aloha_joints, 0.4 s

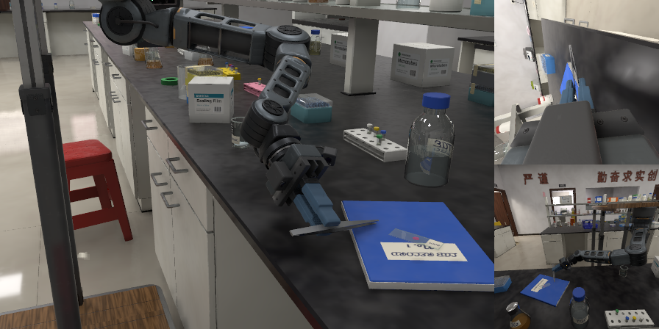R joints 29 82 104 96 -18 -43 -3, 479 -724 43, 9 -88 -47, -30 42 -86, 11. Torso joints 217. Camera 142 -1304 375, 32 88 -34, 94 -34 0
[0.508, 1.435, 1.812, 1.672, -0.312, -0.744, -0.049, 0.12, 0.217]

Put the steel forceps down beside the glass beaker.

[0.512, 1.434, 1.821, 1.665, -0.302, -0.739, -0.061, 0.12, 0.222]
